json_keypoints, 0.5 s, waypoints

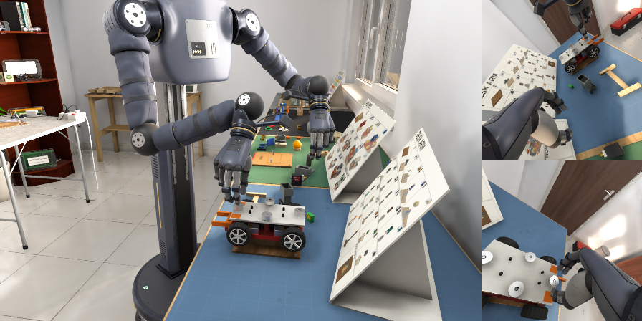R 476 -188 877, 0 0 -100, 38 -92 0, 37, tips 16 21 124, 24 72 125, 7 73 125, -10 40 66, -21 39 59. L 449 169 895, 0 0 -100, -67 74 0, 37, tips 14 -20 125, 23 -73 125, 7 -73 125, -10 -40 66, -21 -39 59. Base. Camera 996 -687 1216, -68 66 -33, 70 72 0
{"right": {"points": [475.7, -188.4, 997.5, 464.6, -162.2, 877.5, 486.4, -214.7, 877.5], "thumb": [15.5, 20.7, 124.2], "index": [23.9, 72.5, 125.0], "middle": [6.6, 72.5, 124.9], "ring": [-10.0, 40.2, 66.0], "little": [-21.3, 38.9, 59.3]}, "left": {"points": [449.0, 168.8, 1015.1, 430.1, 190.2, 895.1, 468.3, 147.6, 895.1], "thumb": [14.4, -20.3, 124.5], "index": [23.4, -72.6, 125.3], "middle": [6.6, -72.6, 125.1], "ring": [-9.6, -40.1, 65.6], "little": [-21.4, -38.9, 59.5]}, "base": [0.0, 0.0, 0.000]}

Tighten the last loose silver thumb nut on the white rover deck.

{"right": {"points": [503.3, -138.5, 997.5, 492.3, -112.3, 877.4, 514.0, -164.9, 877.5], "thumb": [16.1, 20.4, 124.2], "index": [23.9, 73.4, 125.0], "middle": [6.6, 72.6, 124.8], "ring": [-10.1, 40.2, 66.2], "little": [-21.0, 38.9, 59.3]}, "left": {"points": [448.2, 168.8, 1014.3, 429.5, 190.0, 894.3, 467.4, 147.7, 894.4], "thumb": [14.5, -20.3, 124.5], "index": [24.3, -73.0, 125.3], "ring": [-9.6, -40.2, 65.7], "little": [-21.2, -38.9, 59.5]}, "base": [0.0, -0.1, 0.000]}
